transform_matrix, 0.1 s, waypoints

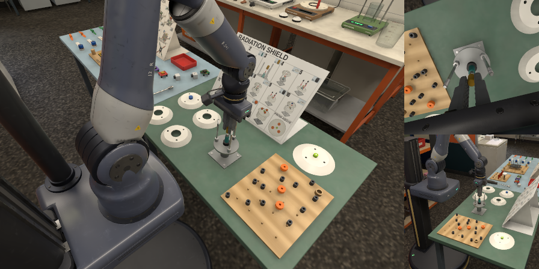R 409 2 145, -1 0 -100, 0 100 0, 13. Base. Camera 11 -330 644, 45 52 -72, 77 -64 2
matrix: -1.000 0.002 -0.007 0.409 0.002 1.000 0.001 0.002 0.007 0.001 -1.000 0.145; gripper: 0.013
base: 0.000 0.000 0.000

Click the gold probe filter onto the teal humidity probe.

matrix: -1.000 0.000 0.000 0.409 0.000 1.000 0.000 0.002 0.000 0.000 -1.000 0.133; gripper: 0.000
